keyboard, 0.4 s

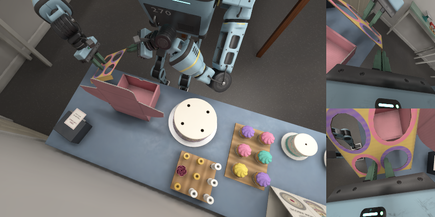R -302 649 453, 40 88 -23, -32 -10 -94, 20. L -168 607 509, -80 56 20, 2 -32 95, 1. Base. Camera 819, -2 94 34, 100 2 0

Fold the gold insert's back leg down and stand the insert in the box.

R> x5 L> a1 f2 s5 k13 e10 j3 x1
